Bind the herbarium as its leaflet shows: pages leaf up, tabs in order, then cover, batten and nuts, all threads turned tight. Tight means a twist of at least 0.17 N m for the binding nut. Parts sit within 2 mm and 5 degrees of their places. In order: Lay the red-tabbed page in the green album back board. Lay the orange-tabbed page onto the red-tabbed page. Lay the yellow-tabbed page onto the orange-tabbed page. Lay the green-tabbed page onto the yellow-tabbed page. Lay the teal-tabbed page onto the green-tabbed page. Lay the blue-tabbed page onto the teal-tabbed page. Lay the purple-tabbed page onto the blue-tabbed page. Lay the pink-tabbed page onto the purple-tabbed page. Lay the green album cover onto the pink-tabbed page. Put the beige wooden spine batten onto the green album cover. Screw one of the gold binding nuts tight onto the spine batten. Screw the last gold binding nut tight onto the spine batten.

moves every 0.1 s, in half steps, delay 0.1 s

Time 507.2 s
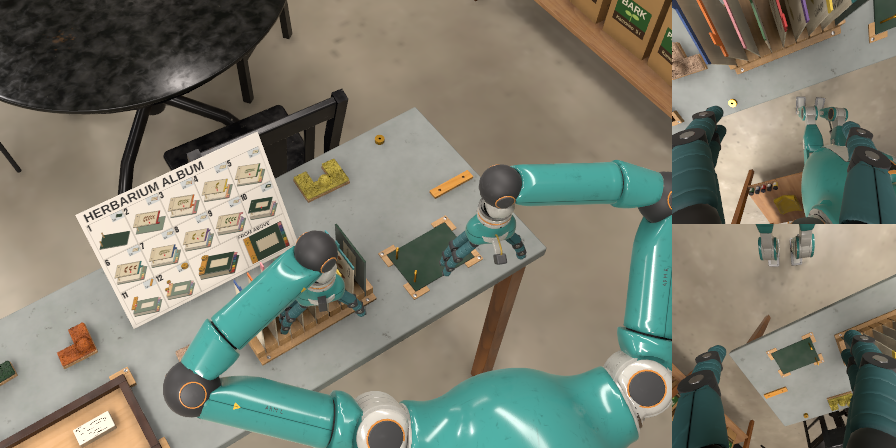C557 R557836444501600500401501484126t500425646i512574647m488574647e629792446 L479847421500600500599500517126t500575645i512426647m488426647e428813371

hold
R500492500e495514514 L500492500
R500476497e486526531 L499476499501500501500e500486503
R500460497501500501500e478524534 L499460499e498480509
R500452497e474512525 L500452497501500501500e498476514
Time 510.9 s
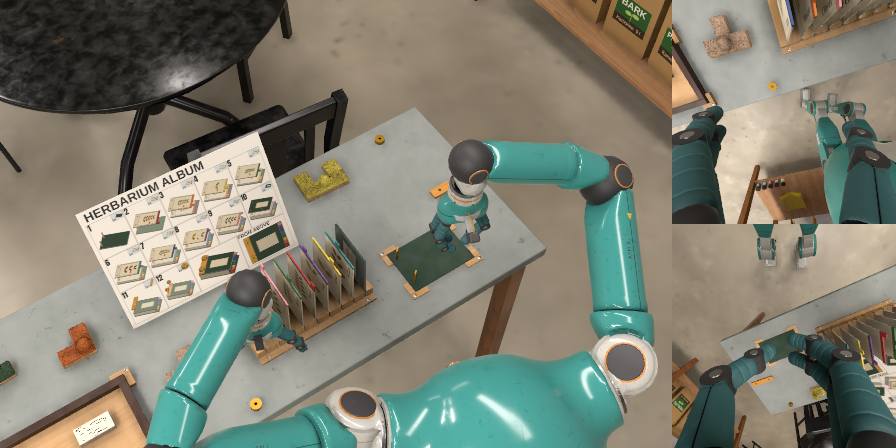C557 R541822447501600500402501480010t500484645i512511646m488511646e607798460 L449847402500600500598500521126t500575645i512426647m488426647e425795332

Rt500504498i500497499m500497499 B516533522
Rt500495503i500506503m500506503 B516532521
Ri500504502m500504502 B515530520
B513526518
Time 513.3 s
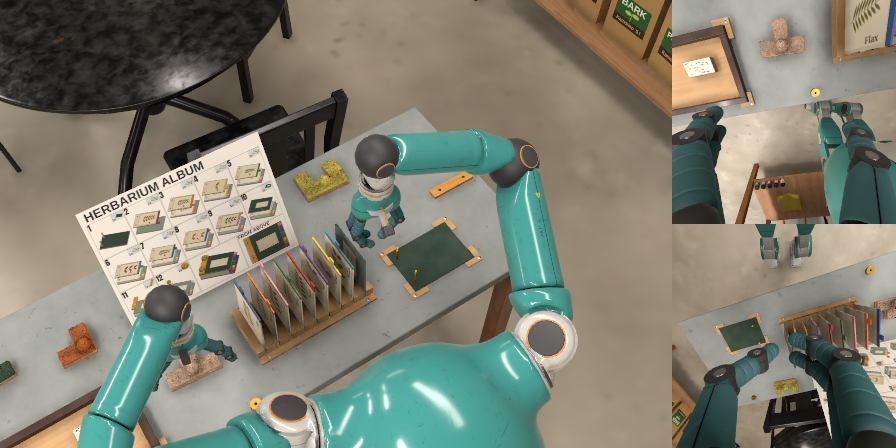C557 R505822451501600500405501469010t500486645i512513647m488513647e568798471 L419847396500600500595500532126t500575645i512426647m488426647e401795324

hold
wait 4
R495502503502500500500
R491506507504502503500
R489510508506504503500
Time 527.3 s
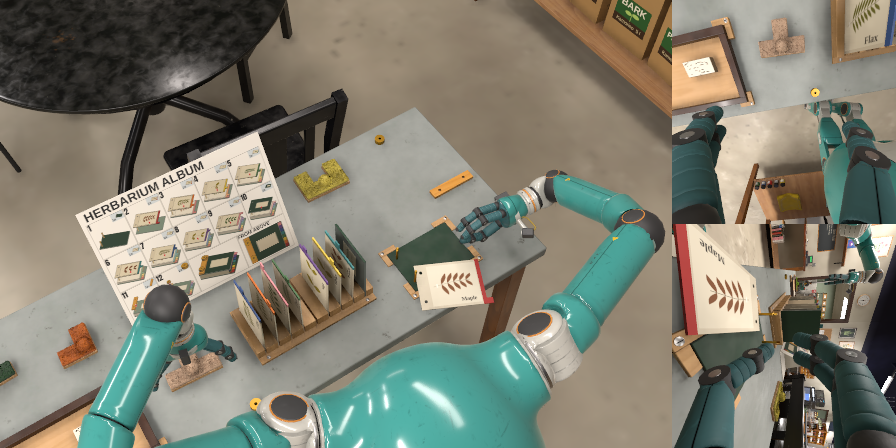C557 R559887488410521462481402491021t500480646i512518647m488518646e635833453 L419847396500600500595500532126t500575645i512426647m488426647e401795324

R560518412514526478500
R555530420511524479500
R547544430509522483500
R531562456506514489500
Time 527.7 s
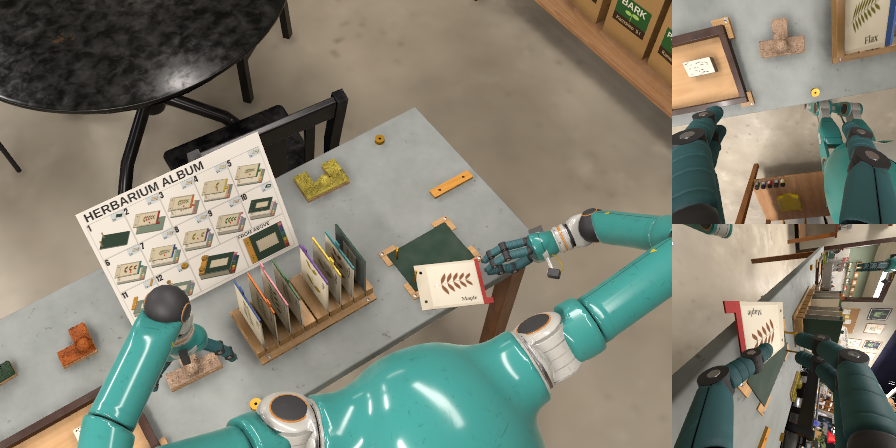C557 R572892470410539483463408488023t500479646i512520647m488520646e647815433 L419847396500600500595500532126t500575645i512426647m488426647e401795324

R513572484
R502560498
R500540500
R498520500
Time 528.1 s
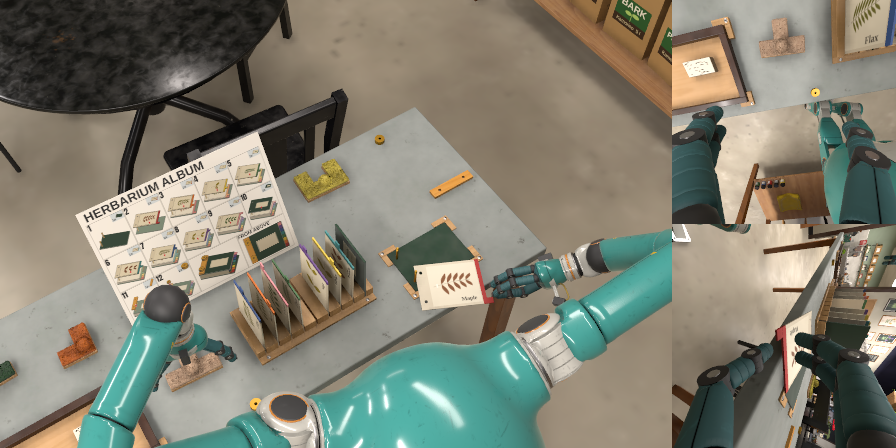C557 R577906464411544490458410488023t500479646i512520647m488520646e648818434 L419847396500600500595500532126t500575645i512426647m488426647e401795324

hold
R500500500
hold
hold
R488498500503498496500
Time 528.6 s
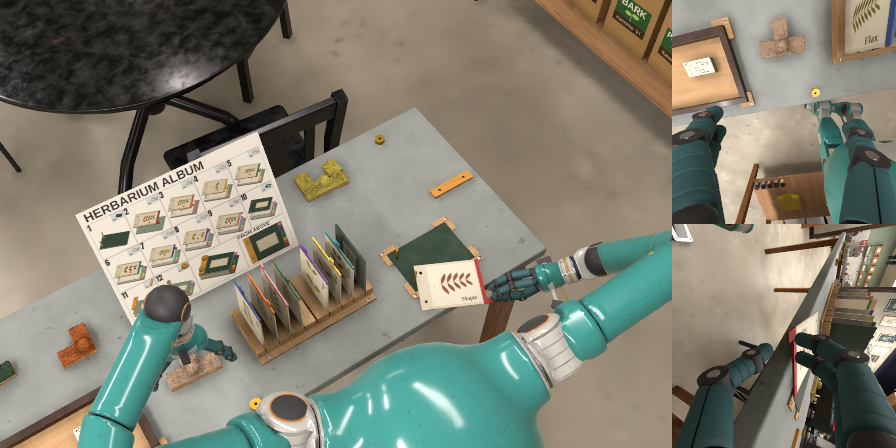C557 R577908464411544489457410488023t500479646i512520647m488520646e648820435 L419847396500600500595500532126t500575645i512426647m488426647e401795324

R476496500503496494500
R472498498
R474500496
R476498496
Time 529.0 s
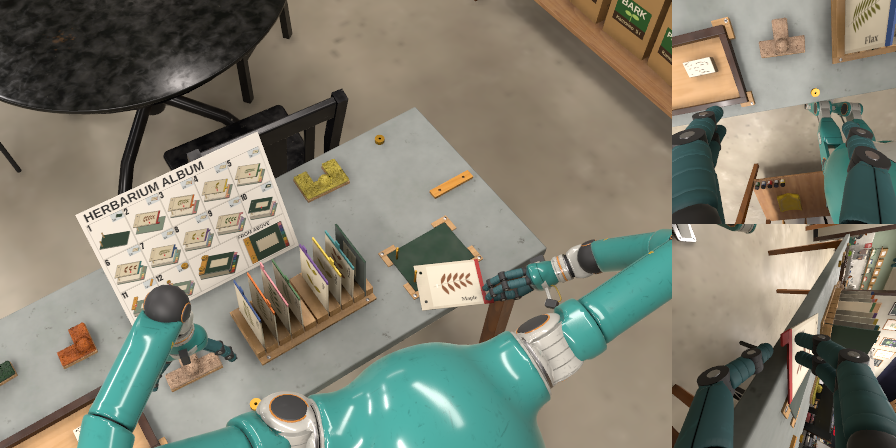C557 R572908464412546489455412486023t500479646i512520647m488520646e647820435 L419847396500600500595500532126t500575645i512426647m488426647e401795324

R480498499500500498500
R488500498
hold
R500500500
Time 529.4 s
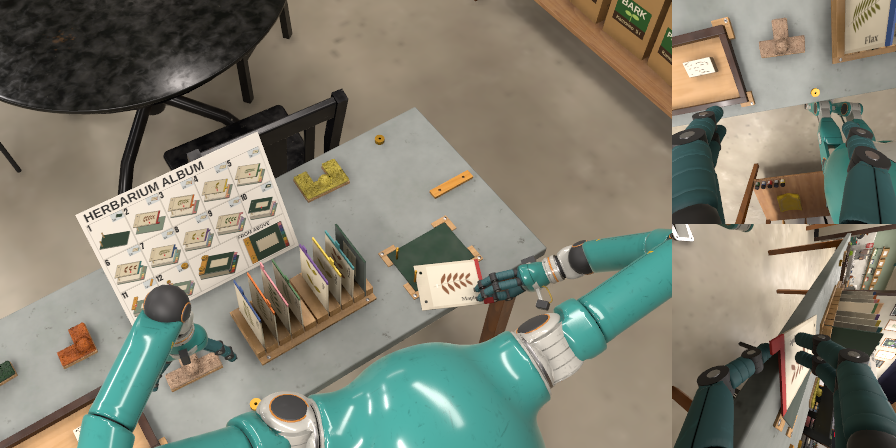C557 R568908463412547489455412486023t500479646i512520647m488520646e647821436 L419847396500600500595500532126t500575645i512426647m488426647e401795324

R500500500t500505500i500495500m500497501
Rt500506500m500496501
Rt500506500i500495500m500495500
Rt500506500i500494500m500494500
Rt500506500i500495500m500494500
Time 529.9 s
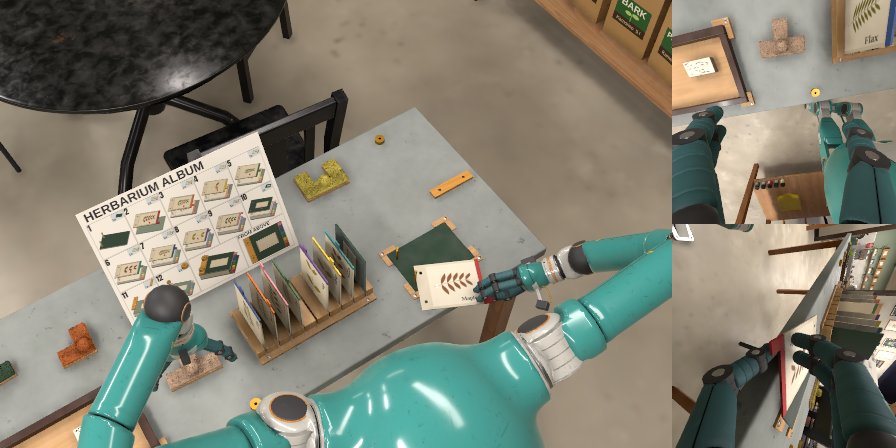C557 R568908463412547489455412486014t500484646i512515647m488516647e647821436 L419847396500600500595500532126t500575645i512426647m488426647e401795324

Rt500506500i500494500m500494500
Rt500506500i500494500m500494500
Rt500501499i500499499m500494499
Rt500506497i500496498m500495498
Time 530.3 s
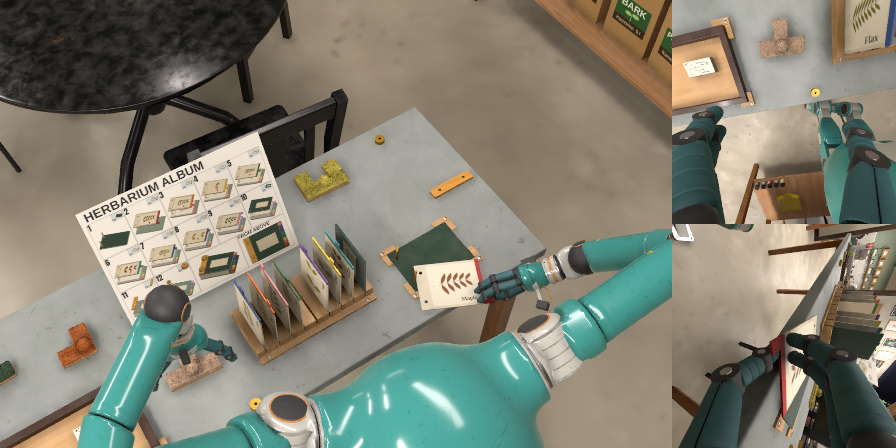C557 R568908463412547488455412486003t500490647i512510648m488511648e647821436 L419847396500600500595500532126t500575645i512426647m488426647e401795324

Rt500514493i500490495m500490495
Rt500521489i500485493m500485492
Rt500521489i500484493m500484492
Rt500520489i500484493m500484492
hold
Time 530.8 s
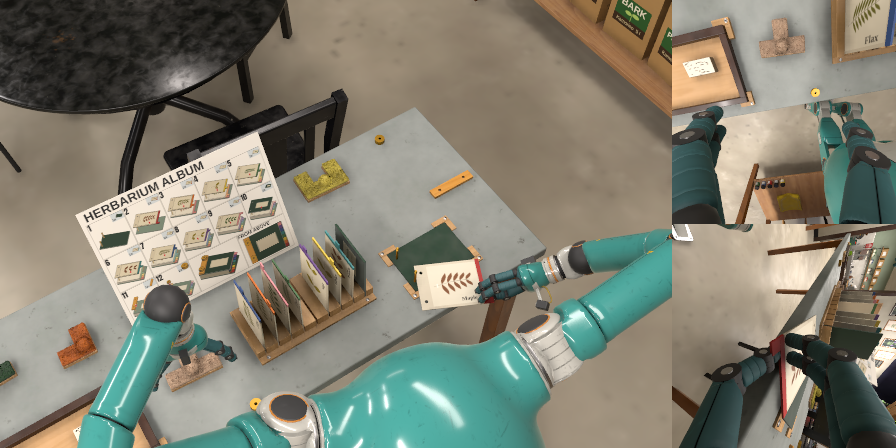C557 R568908463412547488455412485000t500492645i512509646m488509647e647821436 L419847396500600500595500532126t500575645i512426647m488426647e401795324

hold
hold
hold
R502502500
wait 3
R502486500
R502468500
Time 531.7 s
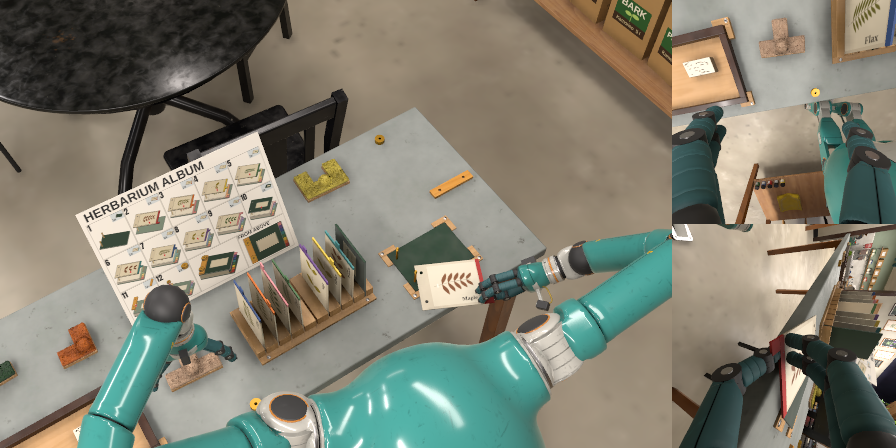C557 R568908463412546488455412486000t500492645i512509646m488509646e647821436 L419847396500600500595500532126t500575645i512426647m488426647e401795324

R500456500
R496452499
R494446499
R494440499
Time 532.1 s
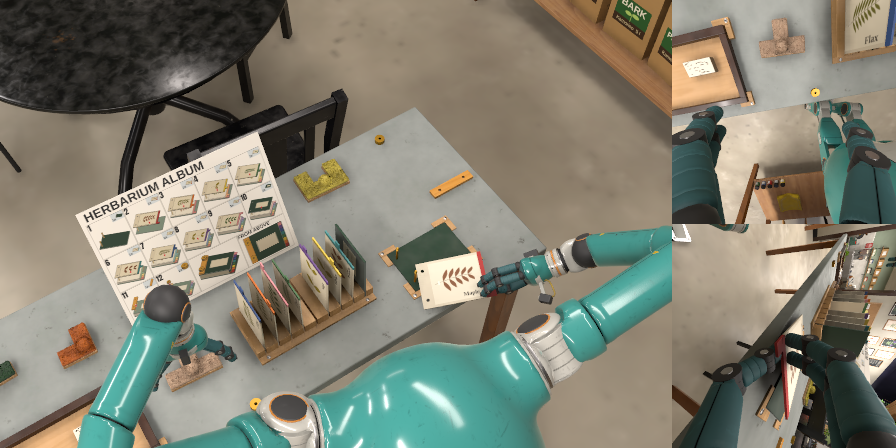C557 R568899463412547489455412486000t500493644i512508646m488509646e648815432 L419847396500600500595500532126t500575645i512426647m488426647e401795324

R496436501497498504500
R497436504497496508500
R507442509492496513500t500516492i500483492m500483492
R514446514489494519500
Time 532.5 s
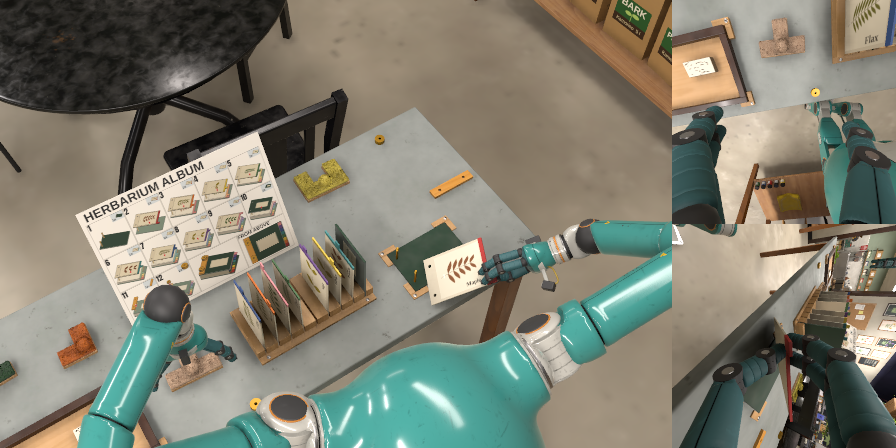C557 R567885464411545487457411486000t500495643i512509647m488509646e648807427 L419847396500600500595500532126t500575645i512426647m488426647e401795324

R513454520488492522500
R504462529486488522500
R489482547489480519500
R472500564491474517500e471574584
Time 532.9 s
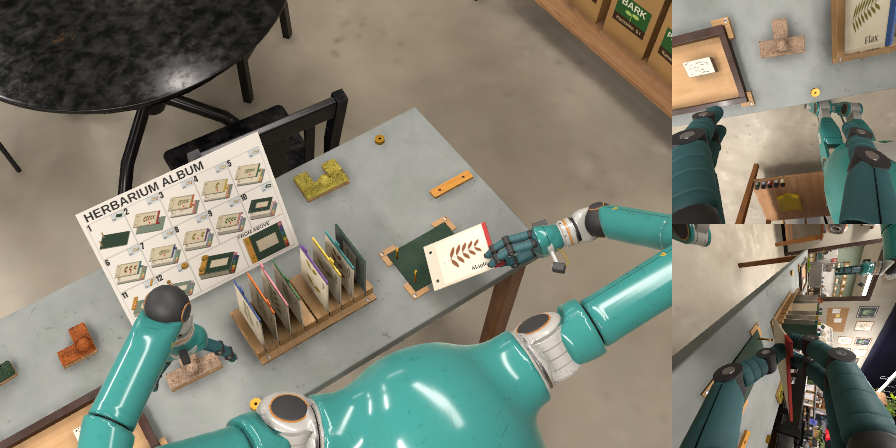C557 R569874468407530478471404492000t500495644i512509647m488509647e648810429 L419847396500600500595500532126t500575645i512426647m488426647e401795324

R460510577494468515500e448582603
R455516580496468516500e431588603
R459530567494474515500e423590591
R468540550494480513500t500514493i500482491
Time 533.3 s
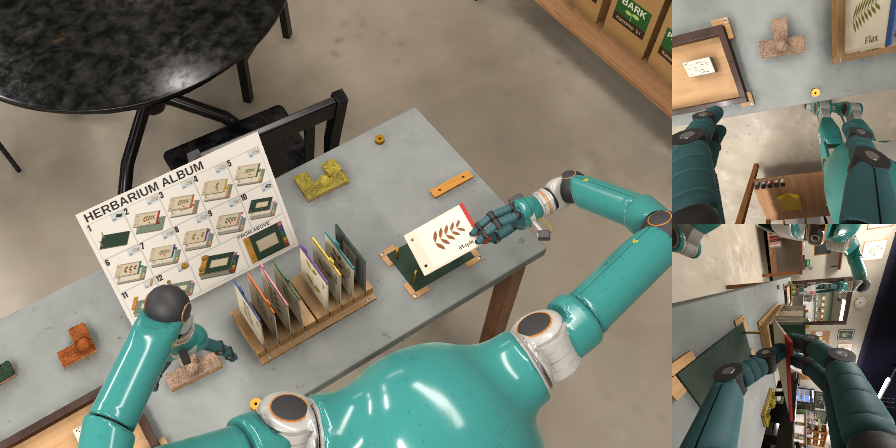C557 R562876483412517456485401493000t500495644i512509647m488509647e637828450 L419847396500600500595500532126t500575645i512426647m488426647e401795324

R482544527494490511500
R495536509497498508500
R502522500
hold
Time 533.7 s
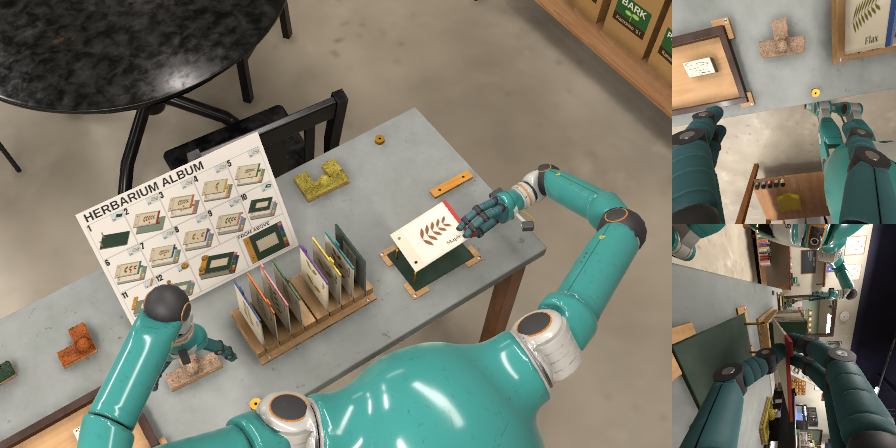C557 R557884490416507447494400496000t500495644i512509647m488509647e625841460 L419847397500600500595500532126t500575645i512426647m488426647e401795324

hold
hold
R500504500498498500500
R498508500498494500500
R496508501500494502500
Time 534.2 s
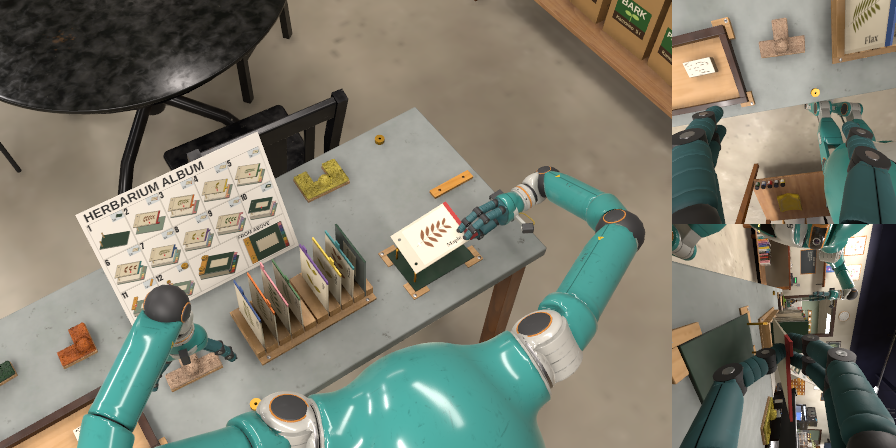C557 R558885490416507447494400496000t500495644i512509647m488509647e625842460 L419847396500600500595500532126t500575645i512426647m488426647e401795324

R496508501500494502500
R496508501500494500500
R496508499498494500500
hold
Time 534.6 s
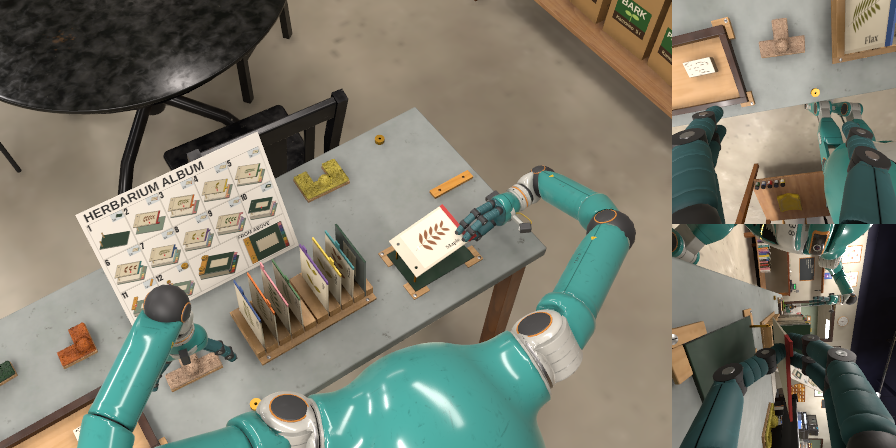C557 R557887490418506442495400496000t500495644i512509647m488509647e622845462 L419847396500600500595500532126t500575645i512426647m488426647e401795324

Rt500513493i500481490m500482491
hold
hold
R500504500502500500500
R500508500
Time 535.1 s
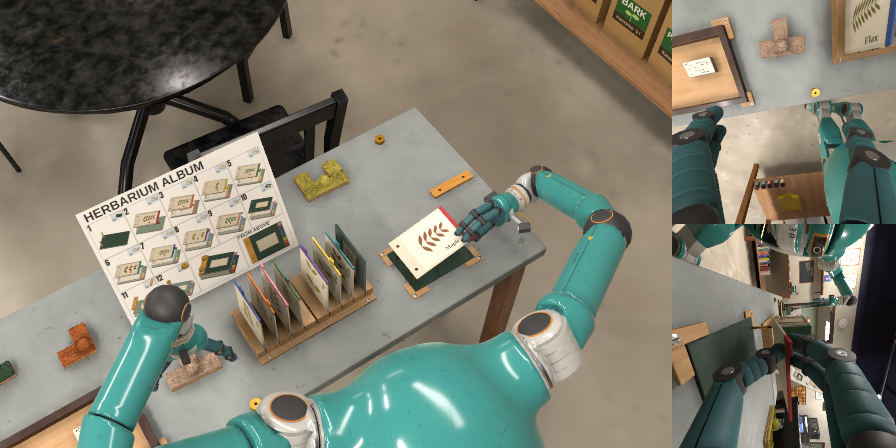C557 R557887490419506441495400497000t500495644i512509646m488509646e621846463 L419847396500600500595500532126t500575645i512426647m488426647e401795324

R500508500
R500510500
R500512500502500498500
R500514500503500496500
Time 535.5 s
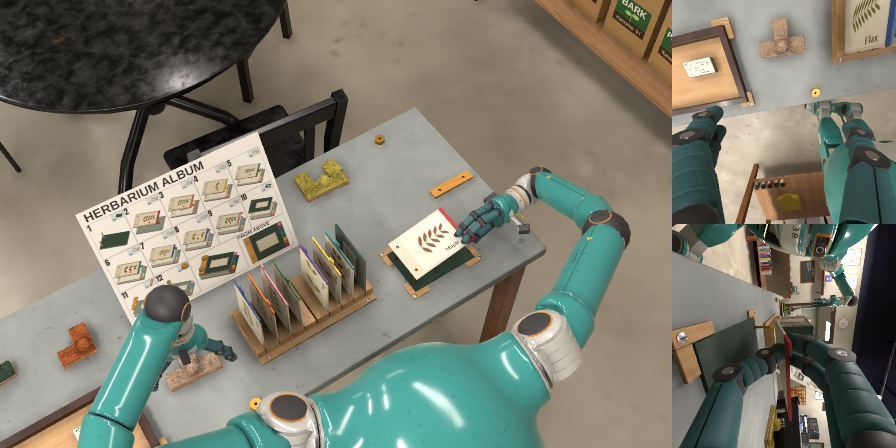C557 R557889490419506441495400496000t500495644i512509646m488509646e620847463 L419847396500600500595500532126t500575645i512426647m488426647e401795324

R498516500503500494500
R498522498505500493500
R498522498505500493500
R498518500505500493500
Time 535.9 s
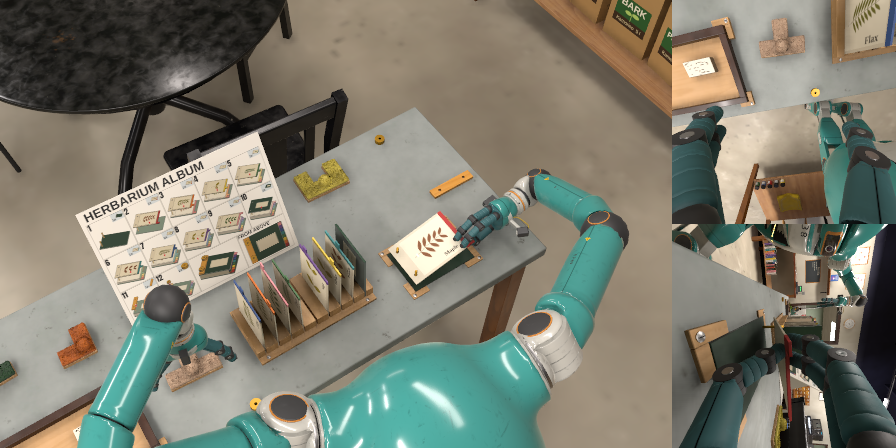C557 R556893490420511442491401493000t500495644i512509646m488508646e620847463 L419847396500600500595500532126t500575645i512426647m488426647e401795324

R498510500
hold
R500500500t500513494i500481490
hold
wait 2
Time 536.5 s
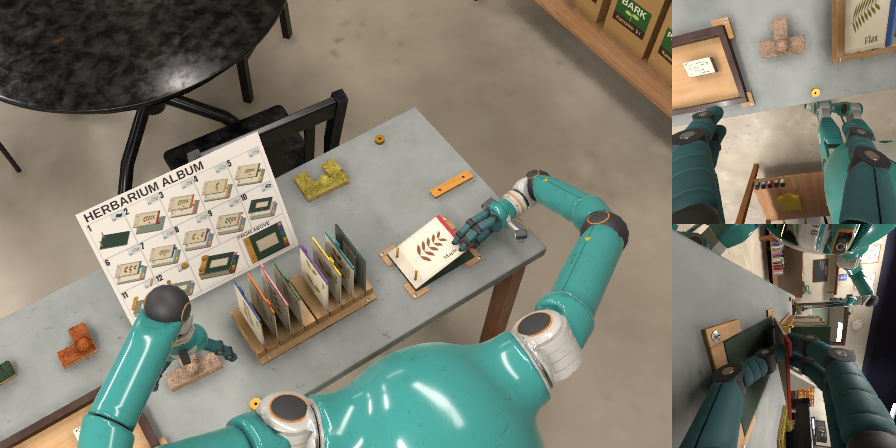C557 R556896490420515442487401491000t500494644i512509646m488508646e620847463 L419847396500600500595500532126t500575645i512426647m488426647e401795324

hold
R498498500
hold
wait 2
R500502500503500494500t500506497i500490495m500491495
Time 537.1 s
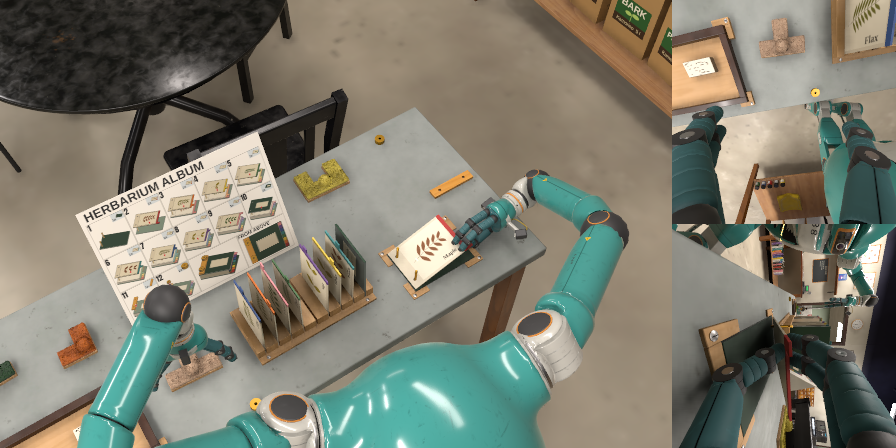C557 R556896490420515442487401491000t500494644i512509646m488508646e620847463 L419847396500600500595500532126t500575645i512426647m488426647e401795324

R500504500505502491500t500501500i500499500m500499500
R500504498508502489500t500499500i500501500m500502500
R500506498508502487500t500497500i500503500m500503500
R500506500510502485500t500496499i500503499m500503499
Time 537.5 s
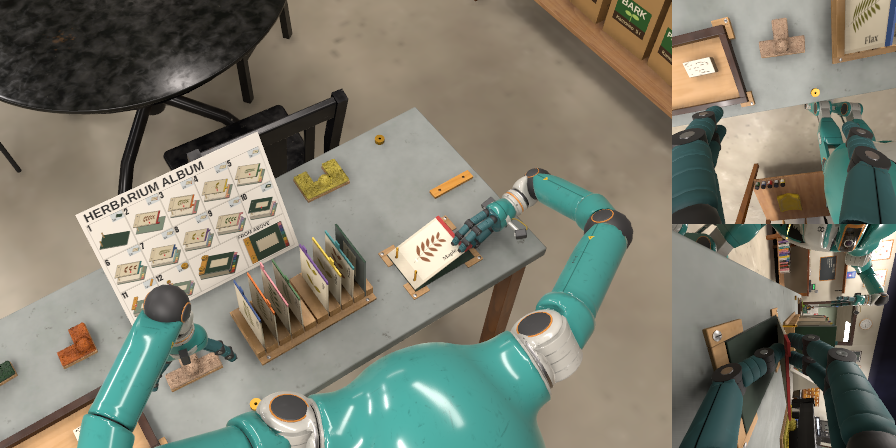C557 R556897490421522443482402488000t500493644i512510647m488510647e621844463 L419847396500600500595500532126t500575645i512426647m488426647e401795324

R500506500510502485500t500497500
R500506498508502487500
R500506500508504487500
R500506500510504487500
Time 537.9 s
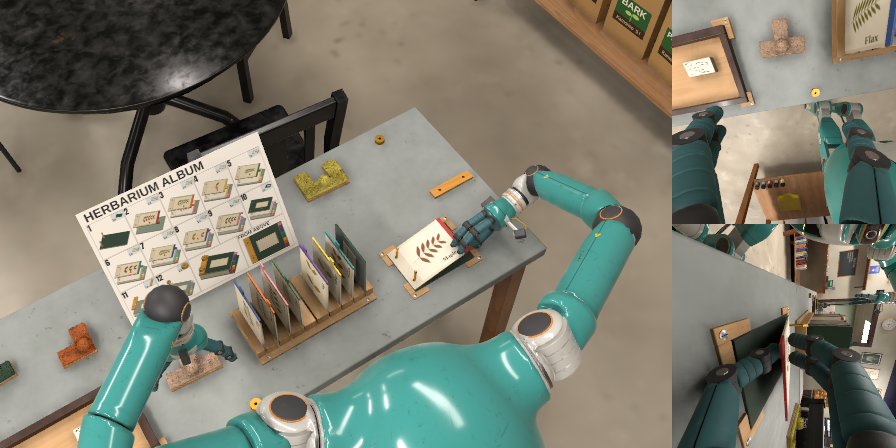C557 R556898490423534447471406482006t500489644i512513646m488513646e624840461 L419847396500600500595500532126t500575645i512426647m488426647e401795324

R500504500510502487500
R500506498508502487500
R500506500508502485500
R500506500510502485500
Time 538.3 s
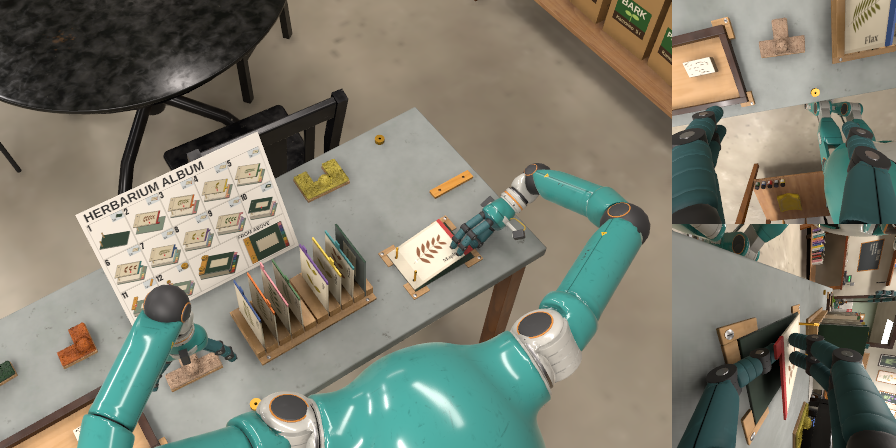C557 R556900490425545451462411476007t500489644i512513646m488513646e626836460 L419847396500600500595500532126t500575645i512426647m488426647e401795324

R504506501510502487500
R517504511505502491500
R531502519505502493500
R537492524505500491500
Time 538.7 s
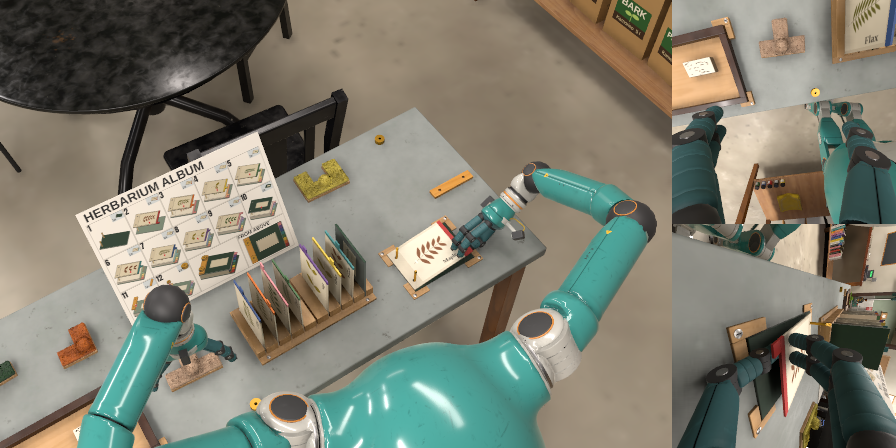C557 R558901491429555455453416471007t500489644i512513646m488513646e628832459 L419847396500600500595500532126t500575645i512426647m488426647e401795324

R533476523508500487500
R507448519511500483500t500499500e503452496
R479424517513500480500t500498500
R461412516514498476500t500497501
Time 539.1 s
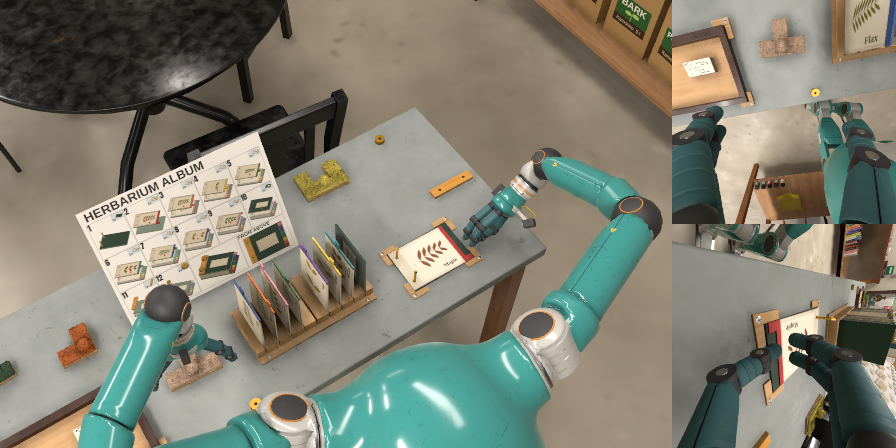C557 R563896496435564459446423466007t500489644i512513646m488513646e629826458 L419847396500600500595500532126t500575645i512426647m488426647e401795324

R451408513514500474500
R437414500516500472500t500498501
R425426488518500473500
R413440476516500472500
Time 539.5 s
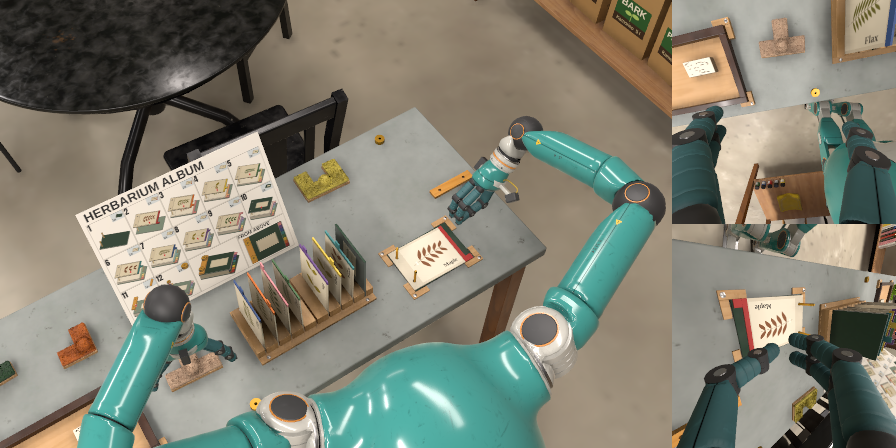C557 R553876498449579468432439458009t500486645i512513646m488513646e626815459 L419847396500600500595500532126t500575645i512426647m488426647e401795324

R408452469516500474500
R406458465516500474500
R407458463516500476500e423456528
R405458463516500476500e409452526
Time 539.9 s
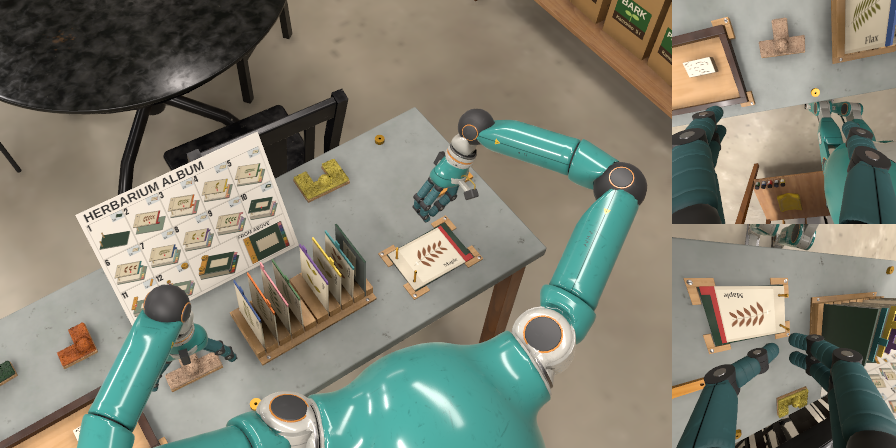C557 R533865492466592479422460452010t500486645i512513646m488513646e615806464 L419847396500600500595500532126t500575645i512426647m488426647e401795324

R406460465514500476500e397454522
R407462463514500476500e388454515
R405464461514500478500
R406474455513500484500
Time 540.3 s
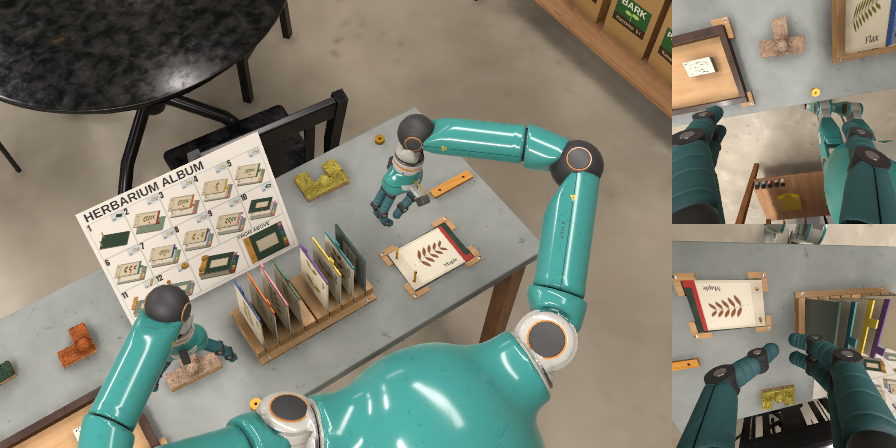C557 R512856484484598489417480448010t500486645i512513646m488513646e593796469 L419847396500600500595500532126t500575645i512426647m488426647e401795324

R407486449510500487500
R407494447505500491500
R407500445503500494500
R410504441503500496500
